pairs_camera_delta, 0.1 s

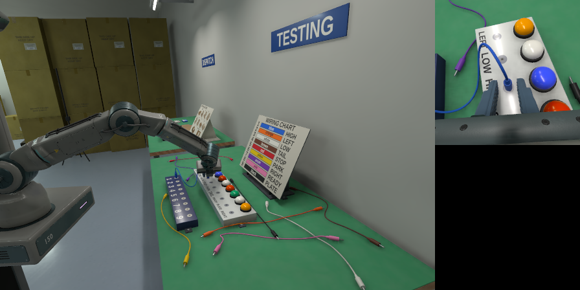R -48 143 1156, -8 49 87, 99 -8 13, 27. Base. Camera 514, -6 -96 -28

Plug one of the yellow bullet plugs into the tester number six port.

position x=+1 y=-8 z=-14 rotation rx=-0.2 ry=+0.0 rz=+0.1 | base forward=+0 left=+0 turn_left=+0.0
